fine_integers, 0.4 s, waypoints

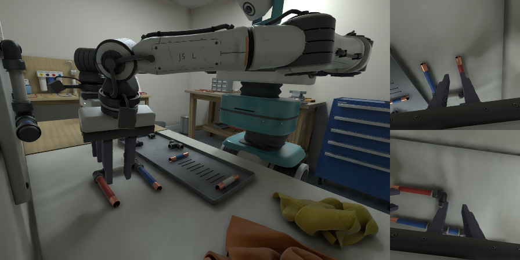R 568 -202 53, 1 0 -100, -2 -100 0, 36. L 574 -48 59, -4 -28 -96, 99 -13 0, 29. Base. Camera 715 339 282, -68 -68 -27, -72 69 5
56753,-20154,5331,31395,-379,158,3615,57414,-4758,5887,22057,19328,-3218,2918,0,0,0

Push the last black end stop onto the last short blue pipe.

47181,-25905,5986,31486,-242,36,4000,49177,-7069,6344,26939,14211,-2622,2918,-6,1,0
